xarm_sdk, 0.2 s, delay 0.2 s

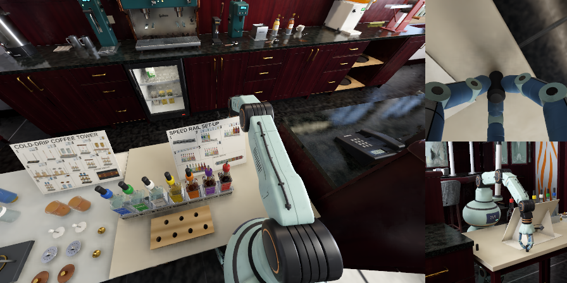R 627 -224 794, 0 0 -100, 28 -96 0, 13, tips 0 -15 145, 13 7 145, -12 6 145. Base. Camera 40 179 1552, 58 -26 -77, -41 -91 0
arm.set_servo_cartesian([626.8, -224.3, 794.4, -179.8, 0.1, 16.5])
arm.set_gripper_position(77)
arm.move_thumb(0.0, -15.1, 145.4)
arm.move_index(12.8, 7.3, 145.1)
arm.move_middle(-11.8, 6.2, 145.2)
base.move(0.0, 0.0, 0.0)

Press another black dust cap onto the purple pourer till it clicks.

arm.set_servo_cartesian([622.6, -210.4, 866.8, -179.9, 0.1, 16.5])
arm.set_gripper_position(0)
arm.move_thumb(0.0, -4.5, 140.1)
arm.move_index(-1.4, -0.9, 136.6)
arm.move_middle(2.6, -1.5, 136.9)
base.move(-0.2, 0.1, 0.0)
